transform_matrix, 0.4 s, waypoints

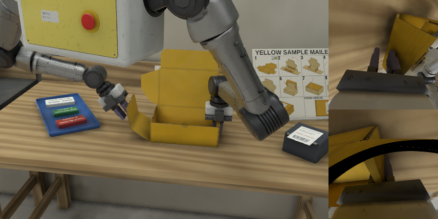R 432 -198 29, 0 0 -100, 35 -94 0, 9. L 310 119 73, 21 -58 -79, 28 -73 62, 21. Base. Camera -663 -528 608, 82 41 -41, 46 -89 2
right matrix: 0.936 0.353 0.001 0.432 0.353 -0.936 -0.003 -0.198 0.000 0.003 -1.000 0.029; gripper: 0.009
left matrix: 0.936 0.281 0.213 0.310 0.352 -0.734 -0.581 0.119 -0.007 0.619 -0.786 0.073; gripper: 0.021
base: 0.000 0.000 0.000

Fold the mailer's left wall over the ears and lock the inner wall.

right matrix: 0.935 0.354 -0.003 0.431 0.354 -0.935 -0.008 -0.201 -0.006 0.006 -1.000 0.023; gripper: 0.006
left matrix: 0.933 0.260 0.249 0.327 0.360 -0.661 -0.659 0.072 -0.006 0.704 -0.710 0.087; gripper: 0.042
